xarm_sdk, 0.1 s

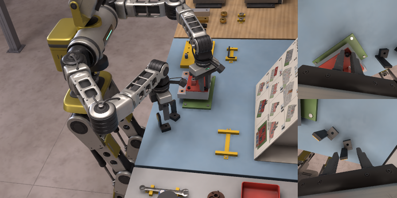R 355 -195 970, 0 0 -100, 51 -86 0, 50. L 493 -30 970, 0 1 -100, -75 -67 0, 18. Base. Camera 670 -1291 2017, -24 72 -65, 97 22 -12
right.set_servo_cartesian([354.9, -195.4, 969.9, 179.9, 0.0, 30.4])
right.set_gripper_position(388)
left.set_servo_cartesian([493.3, -29.8, 970.2, -179.8, 0.3, -48.3])
left.set_gripper_position(137)
base.move(0.0, 0.0, 0.0)

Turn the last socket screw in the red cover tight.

right.set_servo_cartesian([354.9, -195.3, 970.1, 179.9, 0.0, 30.4])
left.set_servo_cartesian([493.2, -29.6, 970.3, -179.3, 0.1, -24.3])
